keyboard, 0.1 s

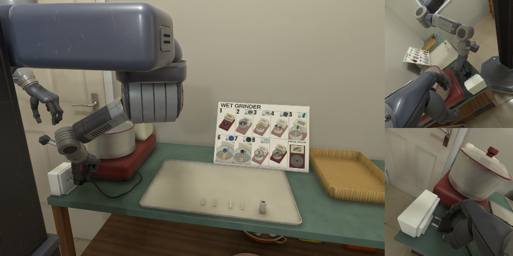R -407 485 822, -20 98 3, 18 0 98, 29, tips 15 23 124, 24 67 125, 6 68 125, -10 42 57, -22 41 51. L -551 289 914, 0 100 0, -98 0 17, 53, tips 15 -13 124, 24 -81 126, 6 -81 125, -10 -41 66, -21 -39 60. Base. Camera 542, 0 32 95, 100 -1 0

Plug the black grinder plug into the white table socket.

R> x15
